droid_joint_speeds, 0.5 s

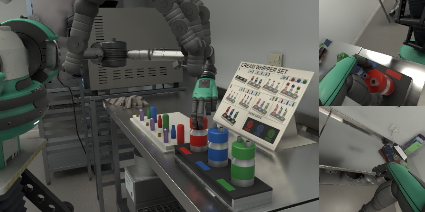R joints 120 96 -72 121 -91 101 -146, 340 -404 397, -1 0 -100, 98 -19 -1, 96, tips 15 -12 123, 21 106 124, 4 106 125, -13 107 122, -28 104 102. L joints 85 45 -85 64 122 -87 -89, 522 234 134, 0 1 -100, 28 96 1, 60, tips 15 -9 125, 25 -84 125, 7 -84 126, -10 -43 56, -22 -42 51. Torso joints 345. Base. Camera 351 -692 426, 5 97 -25, 100 -6 -3

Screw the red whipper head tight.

[0.00, 0.00, 0.00, -0.01, 0.00, 0.00, -0.01, 0.00, 0.000, 0.000, 0.000, 0.000, 0.000, 0.000, 0.000, 0.000, 0.000, 0.000, 0.000, 0.000, 0.000, 0.000, 0.000, 0.13, 0.60, -0.24, 1.04, -0.81, 1.16, 2.26, 0.35, 0.000, -0.005, 0.000, 0.000, 0.003, 0.000, 0.000, 0.000, 0.000, 0.000, 0.005, 0.013, 0.002, 0.006, 0.012, -0.001, 0.000, 0.000, 0.000]
